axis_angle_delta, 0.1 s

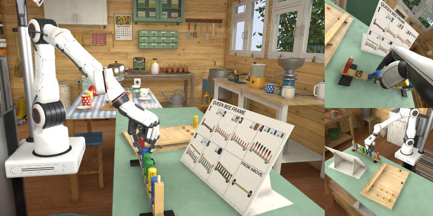R 470 -292 106, 1 -1 -100, 98 -20 1, 8, tips 22 46 176, 22 86 178, 9 64 89, -14 61 79, -31 60 72. Base. Camera 386 -1229 486, 15 96 -23, 99 -15 1

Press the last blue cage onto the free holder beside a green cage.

position: 0.0 0.0 0.1; rotation: -0.07 0.89 0.46 0.1; gripper: 0.0; thumb: 0.1 0.4 -0.1; index: 0.0 -0.4 -0.1; middle: 0.0 0.0 0.0; ring: 0.0 0.0 0.0; little: 0.1 0.0 0.0
base: 0.0 0.0 0.0
